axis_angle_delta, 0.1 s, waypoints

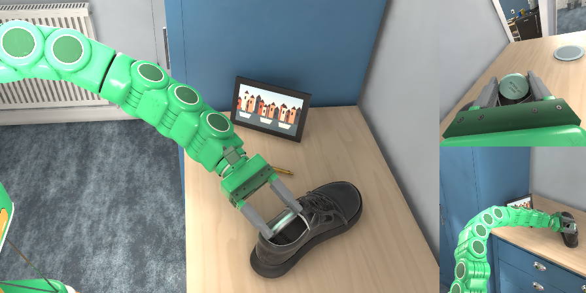R 851 -174 1081, 58 -75 -31, -81 -54 -22, 62. Camera 703 -617 1705, 5 72 -69, 100 -7 0

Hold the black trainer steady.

position: 0.0 0.0 -0.2; rotation: 0.00 1.00 0.04 0.7; gripper: 5.7
